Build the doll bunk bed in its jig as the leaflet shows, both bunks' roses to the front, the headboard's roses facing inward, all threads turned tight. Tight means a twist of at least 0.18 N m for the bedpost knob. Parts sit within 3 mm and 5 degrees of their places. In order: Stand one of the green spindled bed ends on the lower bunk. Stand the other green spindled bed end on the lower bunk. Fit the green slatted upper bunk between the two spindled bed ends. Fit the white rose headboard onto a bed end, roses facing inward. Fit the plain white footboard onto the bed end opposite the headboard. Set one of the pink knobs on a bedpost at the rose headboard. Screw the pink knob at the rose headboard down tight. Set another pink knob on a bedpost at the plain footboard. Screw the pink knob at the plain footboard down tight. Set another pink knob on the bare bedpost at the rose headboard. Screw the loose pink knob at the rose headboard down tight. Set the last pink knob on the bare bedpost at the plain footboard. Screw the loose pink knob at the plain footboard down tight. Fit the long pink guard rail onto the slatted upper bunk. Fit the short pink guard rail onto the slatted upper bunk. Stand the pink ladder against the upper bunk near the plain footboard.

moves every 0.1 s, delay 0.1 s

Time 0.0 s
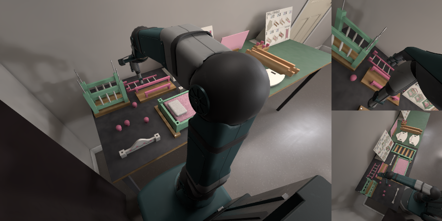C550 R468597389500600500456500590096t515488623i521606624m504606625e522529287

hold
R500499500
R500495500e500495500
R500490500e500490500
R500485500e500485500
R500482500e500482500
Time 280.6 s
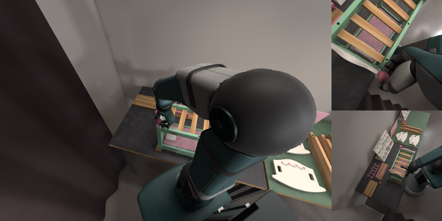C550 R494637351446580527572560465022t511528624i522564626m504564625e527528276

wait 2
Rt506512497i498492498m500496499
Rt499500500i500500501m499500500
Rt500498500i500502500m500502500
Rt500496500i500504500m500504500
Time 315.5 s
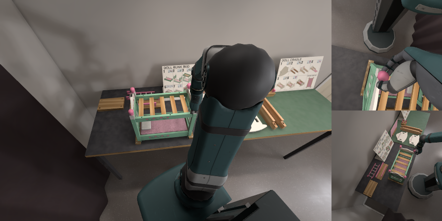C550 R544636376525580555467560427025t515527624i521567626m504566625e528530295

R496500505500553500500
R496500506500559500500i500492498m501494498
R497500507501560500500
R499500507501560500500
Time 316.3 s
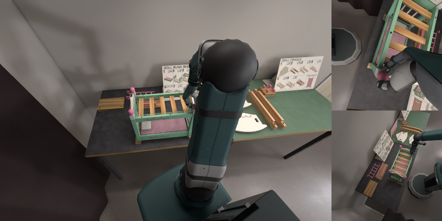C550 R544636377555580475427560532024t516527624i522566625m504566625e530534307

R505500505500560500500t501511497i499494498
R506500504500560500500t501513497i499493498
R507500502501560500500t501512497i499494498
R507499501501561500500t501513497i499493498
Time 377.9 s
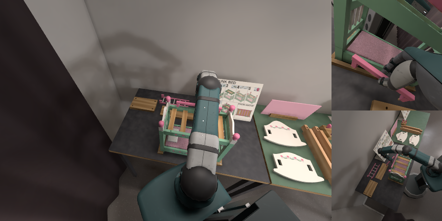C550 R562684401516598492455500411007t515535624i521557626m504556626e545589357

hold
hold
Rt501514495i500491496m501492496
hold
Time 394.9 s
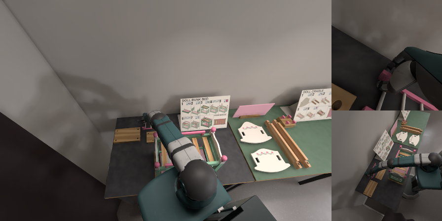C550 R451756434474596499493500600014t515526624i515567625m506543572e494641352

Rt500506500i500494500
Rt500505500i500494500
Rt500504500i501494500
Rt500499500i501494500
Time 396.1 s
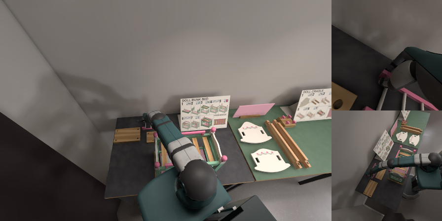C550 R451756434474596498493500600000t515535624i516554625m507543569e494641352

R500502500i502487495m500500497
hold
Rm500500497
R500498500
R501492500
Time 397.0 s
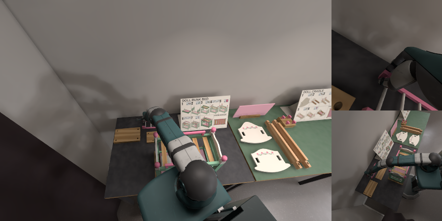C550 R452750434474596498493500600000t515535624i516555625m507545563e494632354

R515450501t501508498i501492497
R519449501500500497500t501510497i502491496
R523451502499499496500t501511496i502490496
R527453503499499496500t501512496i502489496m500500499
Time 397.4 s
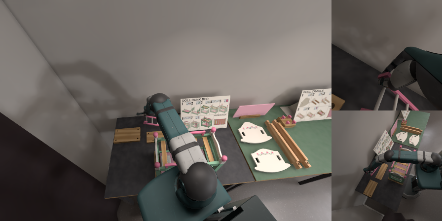C550 R458730434476597499493499600000t515534625i516554625m507545564e495609357

R531455503500500496500t501513496i502488496
R534458503500500495500i502487495
R536460503499500495500
R538461504499500494500t502513496
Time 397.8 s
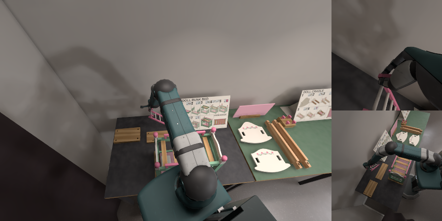C550 R470711435482598500493499600000t514535624i517554625m507545563e502590356

R539463504500500494500
R539464503500500495500
R533469503500500496500t502511496i501490496
R526475503500500496500t503513496i502489496
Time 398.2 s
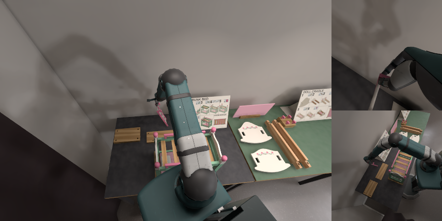C550 R486696436489599500493499600000t514535624i517554625m507545563e510577353

R516485502t503511497i502490497
R508494501t502507498i501494498
Rt501506498i500495498m500500501
hold
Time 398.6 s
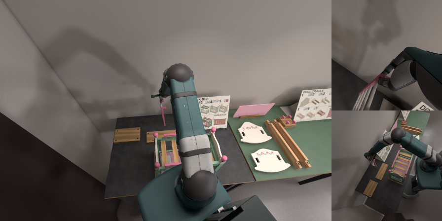C550 R493689437492600500493499600000t515534624i517554626m507545563e514571351

Rm500500502
R496498497500496497500
R489494492501489493500
R481490486502482489500
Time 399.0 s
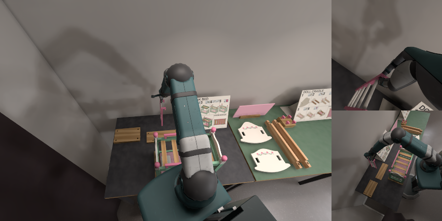C550 R493689437494600500491500600001t515534624i517555625m507545564e513571350

R474487482504475486500
R471486480505472485500
R471487481507472485500t502508498i501493498
R475489485507476487500t502509498i501492498m500500499
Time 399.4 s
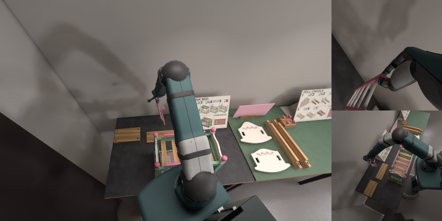C550 R486684431509600504464499593001t515534624i517555625m507545565e509565346

R481491490506482491500t502511497i501491497
R488494494503489494500t501512497i501489496
R495497497t500507498i501493497m500500499
R498500499500499500500t500506498i501495498
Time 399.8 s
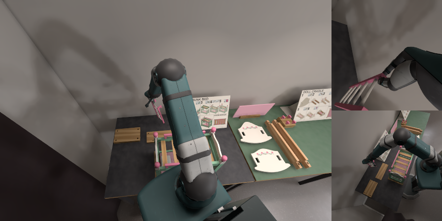C550 R477680426523596519436500577000t516534624i516555626m507545564e505562342

Rm500500501
hold
B498500502
B494500509
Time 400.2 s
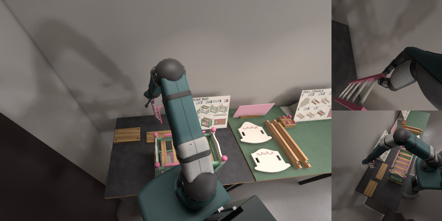C550 R477680426523595519435500576001t515534624i516555625m507545564e505562342

B487500518
B479499529
R500498497 B471499538
B464499546
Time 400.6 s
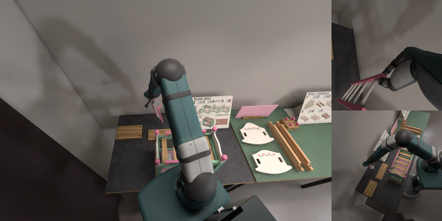C550 R477680426523595519435500576001t515534624i516555626m507545565e505562341

R500499499 B458498554
B453497564
B448497570
R500499499t500508498i501493498 B444496573
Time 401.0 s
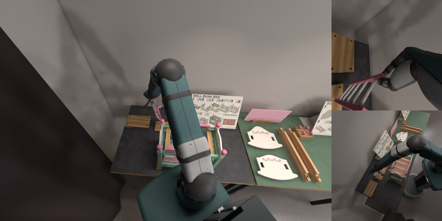C550 R476680426523596519435500576001t515534624i516555626m507545565e505562341

Rt500506498i501494498 B442496578
B439495581
B437495583
B437495583
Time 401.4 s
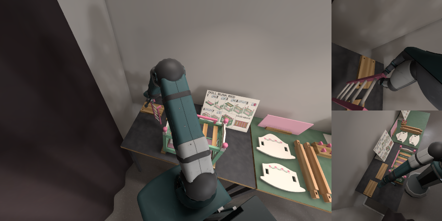C550 R476680426523595519435500576001t515534624i516555625m507545565e505562341

R501499499 B438495582
B439495581
B441495578
B445496573
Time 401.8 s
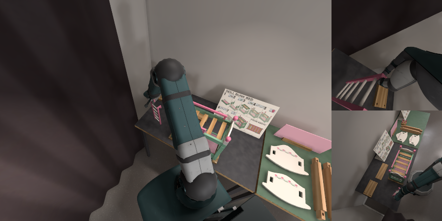C550 R476680426523595519435500576002t515534624i516555625m507545565e505562342

B448496567
B453497561
B459497554
R501500501 B465498546
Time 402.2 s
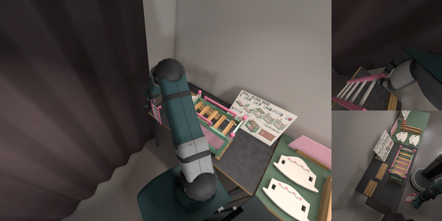C550 R476680426523595519435500576002t515534624i516555625m507545565e504562342

B472498536
Rt500508498 B478499527
Rt500509498i501493498 B486499518
R501501501t500507498i501495498 B493499509
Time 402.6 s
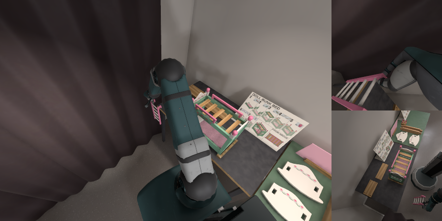C550 R476679426523595519435500576001t515534624i516555625m507545565e504562342

Rt500507498i501494498 B494499505
Rt500508498i501492498 B487499505
Rt500510497i501491497m500500499 B475499507
Rt501511497i502490496 B463499507
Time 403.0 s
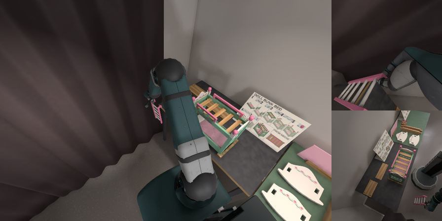C550 R477680425523595519435500576001t515534624i516555626m507545565e505562340

Rt501512496i502489495 B453499507
Rt502514495i502488495m500500499 B445499509
Rt501510497i501492497 B438499511
Rt501506499i501495499 B433499512
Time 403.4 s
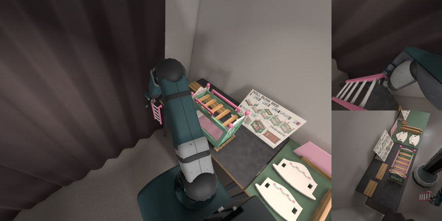C550 R477680426523595519435500576000t515535624i517555625m507545564e505562341

B431499512
Rm500499501 B432500513
B434500513
Rt501508497i501493497 B438500513
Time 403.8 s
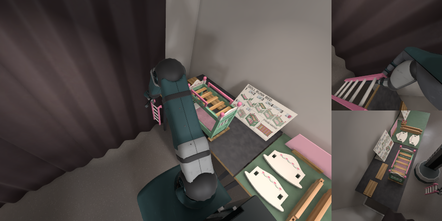C550 R476680426523595519435500576001t515534625i517555626m507545563e505562342

Rt501509497i501491497 B444500512
Rt501510497i501490497m500501499 B453500510
Rt500506498i500494498 B463500508
B474501506
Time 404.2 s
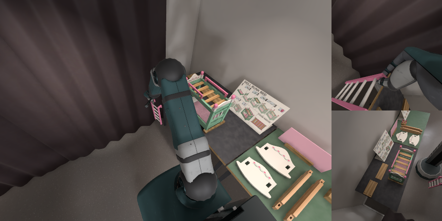C550 R476679426523595520435500576000t515535624i517555626m507544564e504562343

Rm500500501 B486501503
Rt501507498
hold
hold
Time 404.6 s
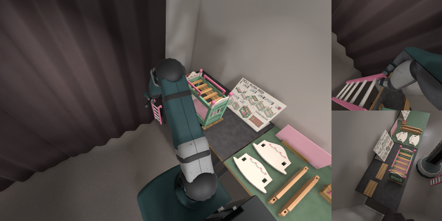C550 R476680426523595520435500576001t515534624i516555626m507545564e504562342

hold
hold
hold
hold
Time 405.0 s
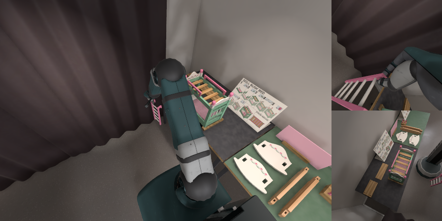C550 R476680426523595519435500576001t515534624i516555626m507545564e505562342

hold
hold
R516501500501501498500 B500500500
R533502501501501497500
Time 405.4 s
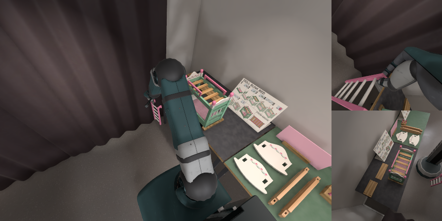C550 R477680426523595519435500576001t515534624i516555626m507545564e505562342

R549503502502502495500
R558504502502503494500
R563504502502504494500t500508498i501493498
R564504502502504493500t500510497i501492497
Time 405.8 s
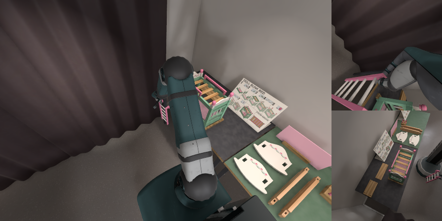C550 R494681426529593521437502578001t515534624i516555626m507545564e512560343

R565504502502504493500t500511497i501491497m500500499
R566505503502504493500t501512496i502489496
R565505504502504493500t501513496i502488496
R565504504502504493500t501513496i502487495
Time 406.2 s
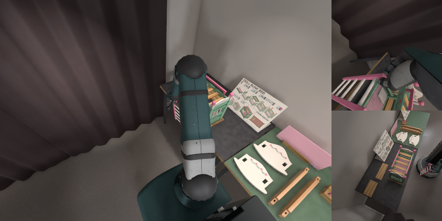C550 R521683427539590522442505582000t515535624i516555626m507545564e523560344

R563503506502505494500
R559504508501505495500m500500499
R547503510500504496500i502488495
R534501509500503497500
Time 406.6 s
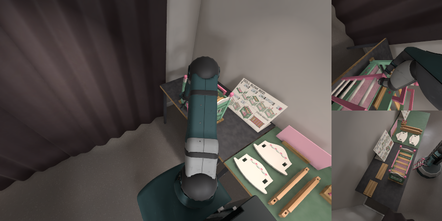C550 R546685430547586521449508585000t515535624i516554625m507545563e533563346

R518500505500502499500
hold
R502500500
hold
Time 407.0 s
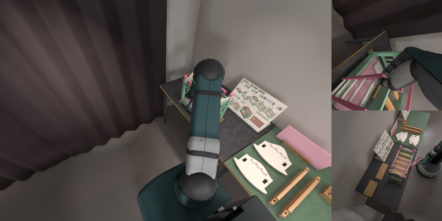C550 R555685432550585519451509587000t515535624i516554625m507545563e537565347

R502500501501500499500
R509499504502500499500
R515499508503501498500
R519499511503501497500
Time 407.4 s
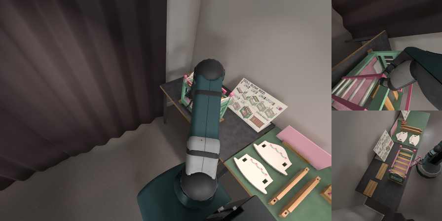C550 R556685433551584520452509587000t515535624i516554625m507545563e538565347

R520499511503500496500
R521498511503500496500
R521497511503500496500
R520498511502500496500
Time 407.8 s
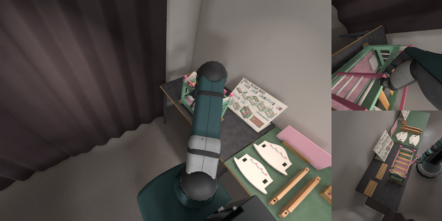C550 R565684437555581523452507588000t515535624i516554625m507545563e541568348

R518499510502500496500t501510497i501493498
R515500508502500497500t501506498i501496499
R511500505502500497500m500500501
Ri501494498m500500502
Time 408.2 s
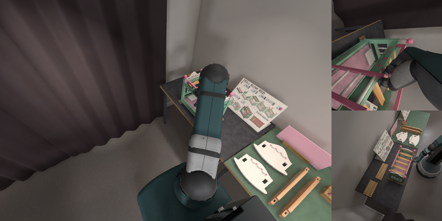C550 R572684442558577525453507588001t515535624i516555626m507545563e544571350

hold
hold
hold
R501500500
hold
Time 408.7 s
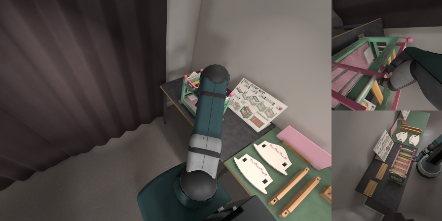C550 R574684442559576526452507588001t515534624i516555626m507545564e545572350

R500500500501498498500
R499501499503495493500
R499503499504495493500
R500504499503497496500
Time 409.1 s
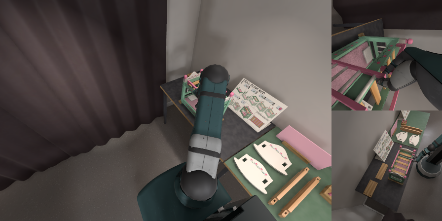C550 R574684442562572531449507586001t515534624i516555626m507545564e545572350

R500505500
R500506500
R500506500
R499505499
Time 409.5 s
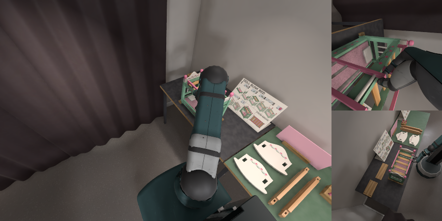C550 R574686442563570533448507585001t515534624i516555626m507545564e545574351

R499504499
R499503499
R500502499
R500502499499500500500
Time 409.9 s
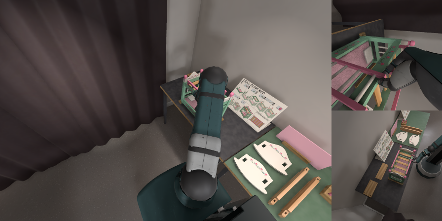C550 R573688442563570533448506585001t515534624i516555626m507545564e545575351

Rt499508498i501493498
Rt499509497i501492497
Rt500510497i502491497m500500499
R500502500t500505499i501495499
Rt500499500i500500501m500500501
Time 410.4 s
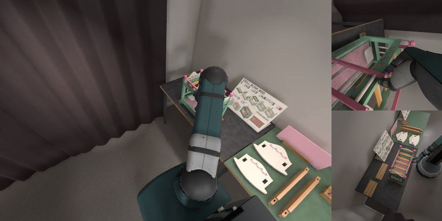C550 R573688442563570533448507585000t515535624i516555626m507545564e545575352

Rt500498500i499502500m500500501
Rt500496500i499505500
Rt500495500i499510499m500499502
Rt500495500i499512499m500501503
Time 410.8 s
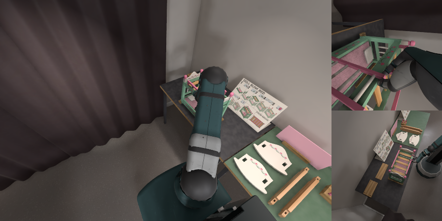C550 R573688442563570533448507585005t515531624i516556626m507545565e545575352

Rt501500500i499512500m499499506
Rt500502500i499509500m499500504
Rt500502500
Rm500500502
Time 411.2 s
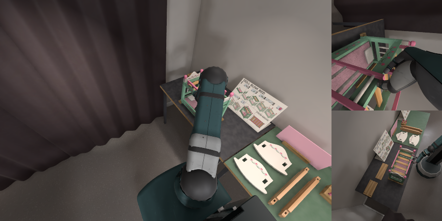C550 R573688442563570533448507585012t515529624i515567624m506544570e545575352

Ri499501501m500500502
Rm500500502
Ri499499501m500500502
Ri500499501
R499498499t500490500i500510500m500499501
R494492496500500501500i500512500
R487484493500499502500i500508500
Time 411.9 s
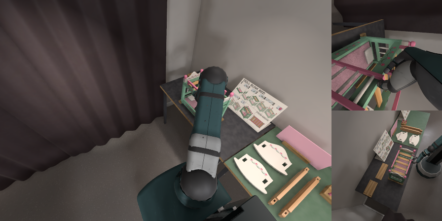C550 R573688442563570533448507585015t515527625i515569626m506544574e545575351

R481477490501499502500i500502500
R477472487501499502500i500497500
R475469486500498503500
R476472487
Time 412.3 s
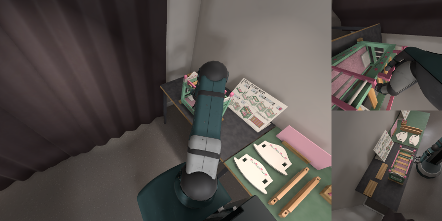C550 R566679438561571535447505584026t515520624i515577625m506543574e541566347

R481477490500499502500
R487485494500499501500
R494493497
hold
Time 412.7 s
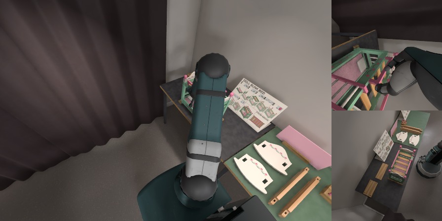C550 R557669434558573536444503583025t515519624i515575625m506543574e537557341

hold
hold
hold
hold
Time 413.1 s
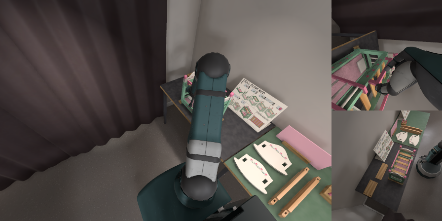C550 R557669434558573536444503583025t515519624i515575625m506543574e536556340

hold
hold
hold
hold
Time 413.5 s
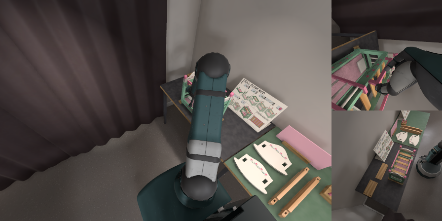C550 R557669434558573536444503583025t515519624i515575625m506543574e536556340

done
